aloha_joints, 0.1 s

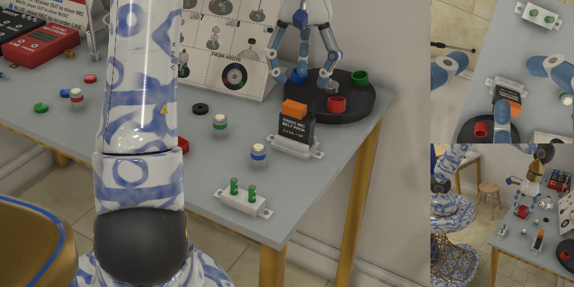R joints -23 28 -46 83 14 85 -90, 497 -83 1043, -16 -5 -99, 38 92 -11, 58, tips 0 -43 147, 29 17 147, -29 17 147. Torso joints 485. Base. Camera -333 -242 1507, 75 29 -59, 35 -94 -1
[-0.408, 0.491, -0.805, 1.455, 0.248, 1.477, -1.577, 0.41, 0.000, -0.043, 0.147, 0.029, 0.017, 0.147, -0.029, 0.017, 0.147, 0.485, 0.000, 0.000, 0.000]

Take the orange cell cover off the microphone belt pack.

[-0.420, 0.502, -0.826, 1.435, 0.380, 1.384, -1.311, 0.32, 0.000, -0.031, 0.147, 0.026, 0.015, 0.147, -0.026, 0.015, 0.147, 0.485, 0.000, 0.000, 0.000]
